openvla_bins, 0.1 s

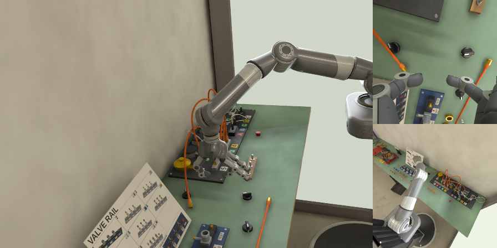R 121 212 1501, 13 87 48, 98 -4 -21, 44, tips 0 -35 158, 30 125 157, 0 33 160, -30 124 157. Base. Camera 1019, -12 -88 -46

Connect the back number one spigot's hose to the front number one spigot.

125 133 122 124 132 128 74 128 128 128 128 128 128 128 128 128 128 128 128 128 128 128
